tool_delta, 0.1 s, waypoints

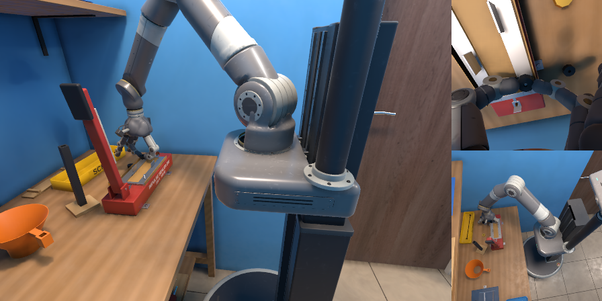R -345 433 862, 0 100 0, -89 0 45, 18, tips 0 -23 158, 30 113 166, 0 18 159, -30 110 169. Base. Camera 511, 0 43 90, 100 1 0

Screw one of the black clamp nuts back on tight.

R501501499500500530485t500511494i500494504m500484491r500499501 B501500500
